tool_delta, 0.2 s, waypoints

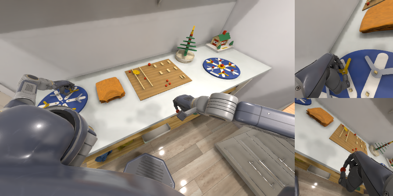R 160 451 251, 0 100 0, -34 0 94, 5, tips 18 32 107, 18 60 108, 6 46 63, -10 43 56, -22 42 51. L -577 571 483, 0 100 1, -24 1 -97, 9, tips 18 -29 107, 18 -63 108, 6 -44 67, -10 -41 60, -22 -41 55. Base. Head 20 53. Camera 583, 0 80 60, 100 0 0

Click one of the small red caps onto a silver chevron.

R500500500500500500495t500504497i501494497m500499501r500500500l501499501 L500500502500500500497t499499499i501505498m500501500r501500499l500500500 B500500500 E499500
